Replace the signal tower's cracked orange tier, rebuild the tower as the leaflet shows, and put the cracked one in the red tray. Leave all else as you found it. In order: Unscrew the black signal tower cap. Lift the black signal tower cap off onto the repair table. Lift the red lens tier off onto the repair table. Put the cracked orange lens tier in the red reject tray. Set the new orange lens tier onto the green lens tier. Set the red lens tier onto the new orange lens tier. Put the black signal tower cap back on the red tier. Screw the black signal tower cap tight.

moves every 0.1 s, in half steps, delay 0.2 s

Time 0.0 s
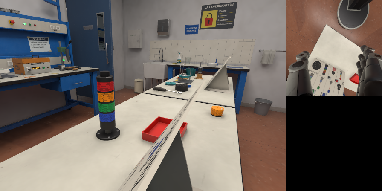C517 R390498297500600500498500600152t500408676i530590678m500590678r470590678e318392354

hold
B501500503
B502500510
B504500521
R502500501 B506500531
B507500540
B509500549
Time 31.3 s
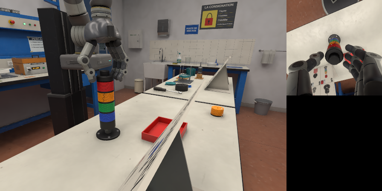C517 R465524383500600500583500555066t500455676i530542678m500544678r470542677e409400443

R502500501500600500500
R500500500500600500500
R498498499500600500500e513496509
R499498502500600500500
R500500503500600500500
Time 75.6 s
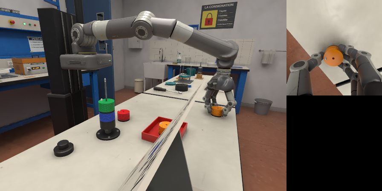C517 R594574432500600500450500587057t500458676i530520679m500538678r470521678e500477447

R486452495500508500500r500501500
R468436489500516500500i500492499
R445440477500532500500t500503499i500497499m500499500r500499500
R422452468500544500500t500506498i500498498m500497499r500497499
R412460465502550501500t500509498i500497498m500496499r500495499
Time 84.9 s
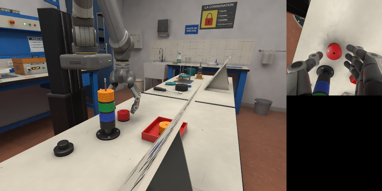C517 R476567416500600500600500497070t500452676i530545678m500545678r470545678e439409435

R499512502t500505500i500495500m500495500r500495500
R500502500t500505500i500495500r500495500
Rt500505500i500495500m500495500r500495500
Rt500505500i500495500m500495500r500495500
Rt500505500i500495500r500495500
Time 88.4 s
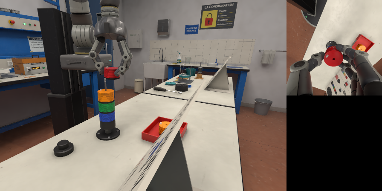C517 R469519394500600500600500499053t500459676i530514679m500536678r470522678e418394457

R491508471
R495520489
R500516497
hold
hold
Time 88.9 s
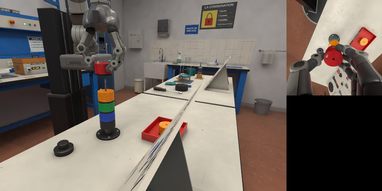C517 R465516383500600500600500499053t500459676i530513679m500535677r470522678e416395452

hold
R502498501500498500500
hold
R500500500
Ri500495499m500499500
hold
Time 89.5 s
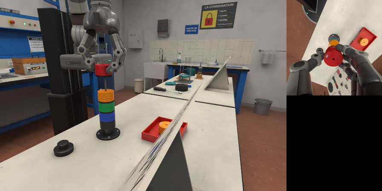C517 R466516383500600500600500500053t500459676i530513679m500535677r470522678e416396451

hold
R502506504498504499500
R502514507497506498500
R501518506
R499516502
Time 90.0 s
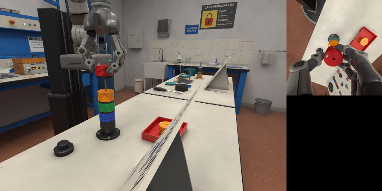C517 R466518383501600499600499498053t500459676i530514679m500535678r470522678e416396452

R500510500
hold
hold
hold
hold
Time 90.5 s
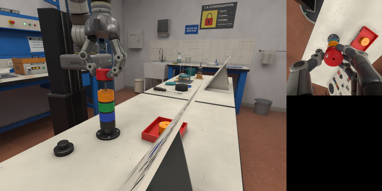C517 R466521384501600499600499498053t500459676i530514679m500535678r470522678e417396451

R500510500
R500524500
R500536500
R500540500
R500532500
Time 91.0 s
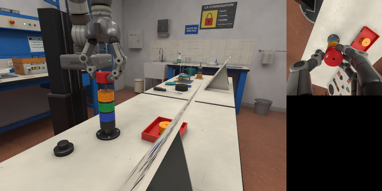C517 R466524384501600499600499498053t500459676i530514679m500535678r470522678e417397449

R500520500
R500510500498500499500t500507499m500499500
Rt500505499i500495498m500501500r500494498
Rt500506499m500499500
Rt500508499r500494498
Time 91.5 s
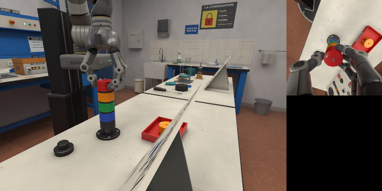C517 R466530384502600498600498498053t500459676i530513679m500535678r470522678e418399445

Rr500494498
Rt500509499
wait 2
Rt500504499i500498499r500497499
R500502500500498500500t500499500i500499500r500499500
Rt500498500i500501500m500502500r500501500
R499500502t500497500i500503500m500503500r500503500
Rt500496500i500505500m500505500r500505500
R500498500500502500500t500492500i500510499m500508500r500512500
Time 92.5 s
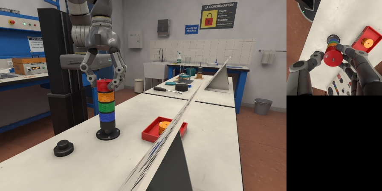C517 R466530384502600498600498498055t500457676i530513679m500535678r470522678e417399445

R500488500t500488500i500529498m500513500r500519500
R500472500t500492500i500523500m500509501r500522500
R500454500t500497500i500520500m500503500r500515500
R495442496t500503500i500511500r500507500
R475450477502496501500t500505500
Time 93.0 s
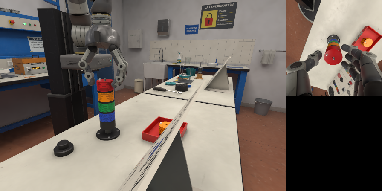C517 R466527384502600498600498498077t500447676i530535678m500547678r470540678e417398447

R452468457502494501500t500504500
R436488441502492501500
R427504434502490501500e471516462
R426512431502490501500e469522455
R428518435502492501500e471524454
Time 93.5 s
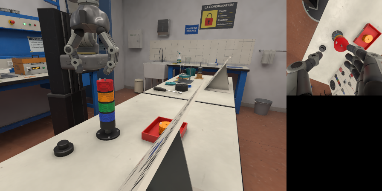C517 R457517375501600499600499502073t500451676i530546678m500547678r470547678e414396450

R437536444500492503500e475528452
R450554453499494502500
R466568468499496502500
R479576482
R491580491
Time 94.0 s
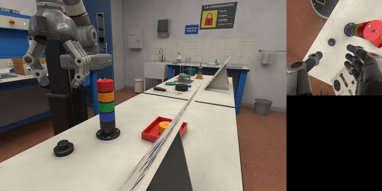C517 R438525359501600500599499510073t500451676i530546678m500547678r470547678e406404436

R498582499
R502584501
R502584501
R503580502
R502572501498498499500
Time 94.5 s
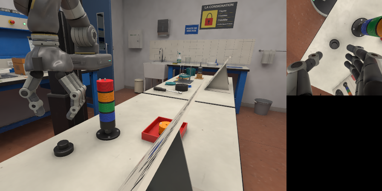C517 R435548356500600501599500511073t500451676i530546678m500546678r470547678e405413424

R500552503
R500532503
R502514501
R500504500
hold
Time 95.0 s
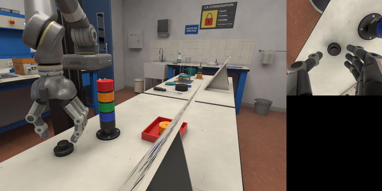C517 R435565356500600500599500512073t500451676i530546678m500546678r470547678e407422415

hold
hold
R500510500
R500522500t500504500i500497500m500497500r500497500e498516486
R500538500t500503499i500498500m500498500r500498500e500524480
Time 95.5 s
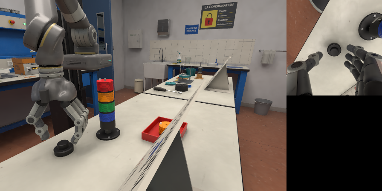C517 R435565356500600500599500512073t500451676i530546678m500546678r470547678e407422415

R498546499t500503500i500498500m500497500r500497500e504528478
R500540500t500503500i500499500e506526482
R501526498t500503500i500497500m500497500r500497500e504516488
Rt500505500i500495500m500495500r500495500e502508494
R500502500t500505500i500495500r500495500
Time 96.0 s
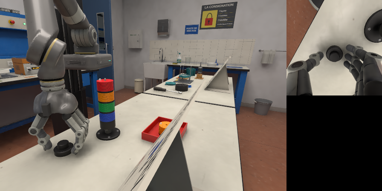C517 R435575356500600500599500512067t500454676i530544678m500544678r470544678e407428410

Rt500505500i500495500m500495500r500495500
Rt500505500i500495500m500495500r500495500
Rt500505500i500495500m500495500r500495500
Rt500501500i500495500m500501500r500495500
Ri500495500m500501500r500495500
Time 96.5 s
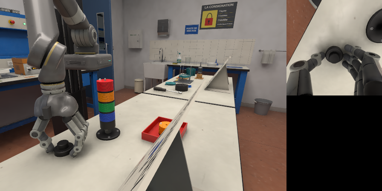C517 R435577356501600500599500512056t500459676i530539678m500538678r470538678e407429410

Ri500495500r500495500
Ri500495500r500495500
Ri500495500r500495500
Ri500495500r500495500
Ri500495500r500495500
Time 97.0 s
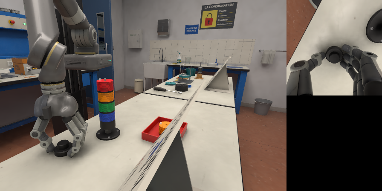C517 R435577356500600500599500512056t500460676i530531678m500539678r470531678e407429410

Ri500495500r500495500
Ri500495500r500495500
Ri500495500r500495500
Ri500499500r500495500
Rr500499500
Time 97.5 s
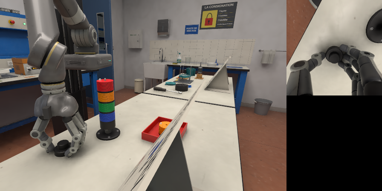C517 R435577356500600500599500512056t500460676i530525678m500539678r470524678e407429410

Rt500504499i500499499m500498499r500499499
R497500500t500507499i500497499m500497500r500498499
R500488500t500509499i500496499m500496500r500497499
R500472500t500508499i500496499r500496499
R500446500t500508498i500495499m500496499
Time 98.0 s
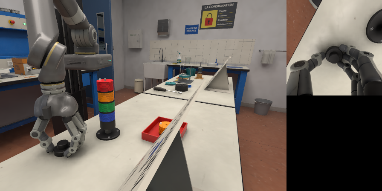C517 R435576356500600500599500512054t500461676i530524678m500538678r470522678e407429410

R500424500m500495499r500495499
R500408500
R502402501
R502398501
R502398501502496501500
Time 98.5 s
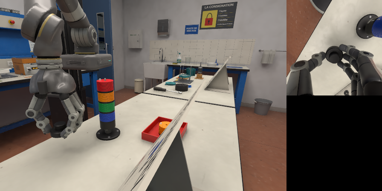C517 R435557356500600499599500512053t500461676i530523678m500538678r470522678e406419418

R509400509502488501500
R521406518502476501500e496462549
R538416533502458501500
R551428545502442501500
R563444556502430501500
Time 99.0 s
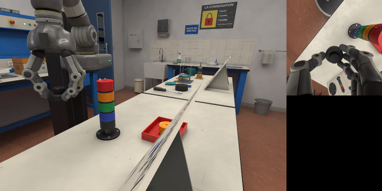C517 R439530359500600499597500526053t500461676i530523678m500538678r470522678e405406433

R568458562503422500500
R570464563503420500500
R568468562500422500500
R560486554500432500500
R548504543503446500500
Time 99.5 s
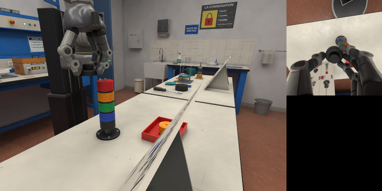C517 R457516375500600500556501583053t500461676i530523678m500538678r470522678e408398446

R528518523503468500500
R510524507e495508484
R502516504501498498500
hold
hold
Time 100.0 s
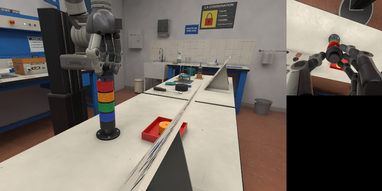C517 R466519383500600500525500597053t500461676i530523678m500538678r470522678e410398447

hold
hold
R500508497
R500516497
R501520498
R501518498
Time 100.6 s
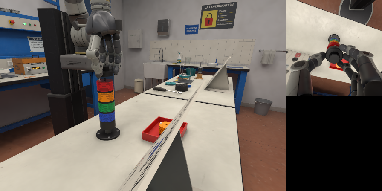C517 R465519383500600500525500597053t500461676i530523678m500538678r470522678e409398445

R500510500
hold
hold
hold
hold
R500502500500530500500
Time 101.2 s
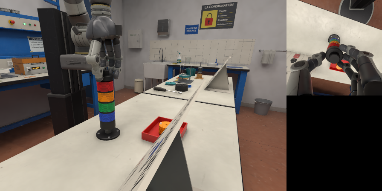C517 R466523383500600500525500597053t500461675i530523678m500538678r470521678e409399443

R500502500500564500500
R500504500499584502500
R500504500499596502500
R500502500500600500500
R500502500498602499500e514496508
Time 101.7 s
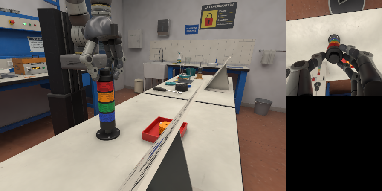C517 R466523383500600500569500573053t500461675i530523678m500537678r470521678e412398445

R500502500498602499500
R500502500500602500500
R502502501500602500500
R502502501500602500500
R502502501500600500500
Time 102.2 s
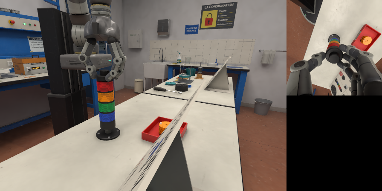C517 R465523383500600500599500483053t500461675i530523678m500537678r470521678e417397448

R502502501500602500500
R502502501500602500500
R502502501500602500500e509500504
R503502500500602500500
R503502500500602500500
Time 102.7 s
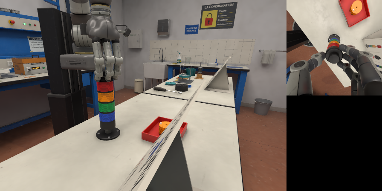C517 R465523383500600500542500409053t500461675i530522678m500537678r470521678e422396451

R503502500498600499500
R503502500498600499500
R503502500500602500500
R503502500500602500500
R503502500500602500500e509500501
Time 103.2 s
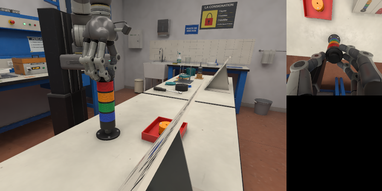C517 R465523383500600500448500415053t500461675i530522678m500537678r470521678e425396453

R503502500500602500500
R502502497500600500500
R502502497498600499500
R501502498498602499500
R500502497500600500500
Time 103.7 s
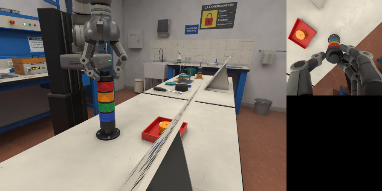C517 R465523383500600500400500495053t500461675i530522678m500537678r470521678e429396454

R501502496500590500500
R500502497500572500500t500506499i500498499m500497499r500497499
R500502497500540500500t500502500i500499500m500499500r500499500
Rt500499500i500501500m500501500r500501500
Rt500498500i500502500m500502500r500502500
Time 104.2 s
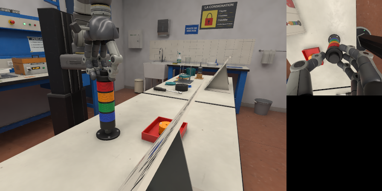C517 R466523383500600500427500569053t500461675i530523678m500538678r470521678e432396456

R500502497500496500500t500496500i500503500m500503500r500503500
Rt500495500i500505500m500504500r500504500
R501502498500492500500t500490500i500514500m500509500r500513500
R500500500500468500500t500494500i500518500m500507500r500524499e488500496
R500500503500440500500t500498500m500502500r500520499
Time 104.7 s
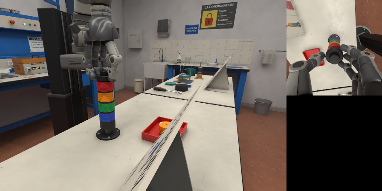C517 R465523383500600500427500568061t500457675i530527678m500541678r470526678e433396456

R499500502498420499500t500502500i500508500m500497500r500510499
R500500500498406499500r500501500
R500500500500402500500m500498500
R500500500502400501500
R500500500500400500500r500499500
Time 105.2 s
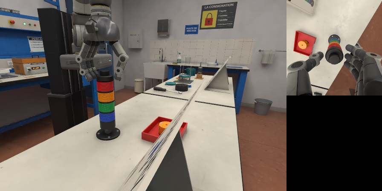C517 R465523383500600500400500505067t500454676i530543678m500544678r470545678e430396455

R502500501500400500500e483500490
R500500500500402500500
R498502499500402500500
R500502500500400500500
R502500501500400500500
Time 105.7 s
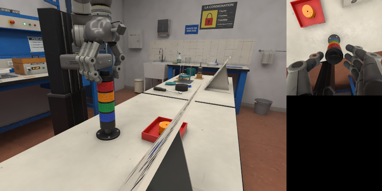C517 R465524383500600500439500420066t500454676i530543678m500544678r470544678e426396452

R499500502500402500500
R497500500502402501500
R500500500502400501500e481504489
R500500500500400500500
R498500499500402500500
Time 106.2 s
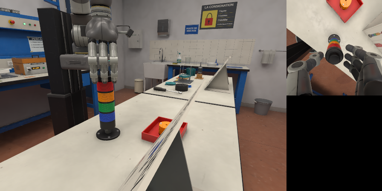C517 R465524383500600500532500405066t500454676i530543678m500544678r470544678e423396451

R500500500500402500500
R500502500500400500500
R500502500500400500500
R500500500502402501500e481504486
R500500500502402501500
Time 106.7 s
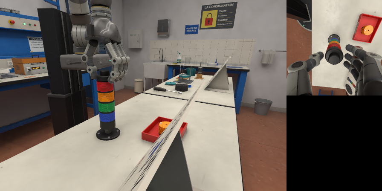C517 R465524383500600500596500473066t500454676i530543678m500544678r470544678e419397449

R500500500500400500500
R500502503500400500500
R500500503500402500500
R500500500500404500500t500504500i500496500m500496500r500496500e476508485
R498500499500414500500t500505500i500495500m500495500r500495500
